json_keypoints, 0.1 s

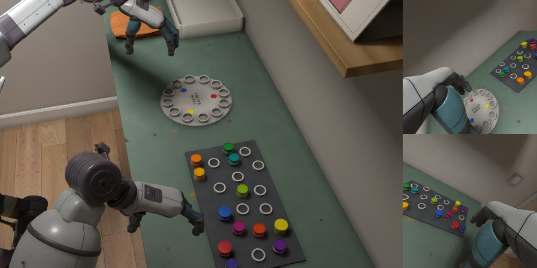R 680 -306 227, 0 0 -100, 100 0 0, 119, tips 21 -14 152, 30 130 154, 6 130 155. L 644 266 289, 0 0 -100, -100 3 0, 105, tips 22 6 153, 33 -118 155, 9 -122 154. Base. Camera 732 -805 1088, 4 67 -74, 100 -6 0
{"right": {"points": [679.9, -305.8, 347.1, 610.6, -305.9, 227.0, 749.6, -306.0, 227.2], "thumb": [21.3, -13.6, 151.9], "index": [29.9, 129.6, 153.6], "middle": [5.7, 130.2, 154.5]}, "left": {"points": [644.2, 266.4, 409.3, 581.4, 268.0, 289.5, 706.6, 264.5, 289.2], "thumb": [21.8, 5.9, 153.3], "index": [33.5, -118.0, 154.6], "middle": [8.6, -121.7, 154.4]}, "base": [0.0, 0.0, 0.000]}

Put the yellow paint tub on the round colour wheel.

{"right": {"points": [680.4, -306.1, 346.7, 611.0, -306.1, 226.7, 750.0, -306.1, 226.8]}, "left": {"points": [671.0, 228.6, 393.8, 616.8, 231.8, 273.9, 724.6, 225.1, 273.7], "thumb": [21.7, -4.6, 153.3], "index": [33.4, -108.1, 154.6], "middle": [8.7, -111.7, 154.4]}, "base": [-0.1, 0.1, 0.000]}
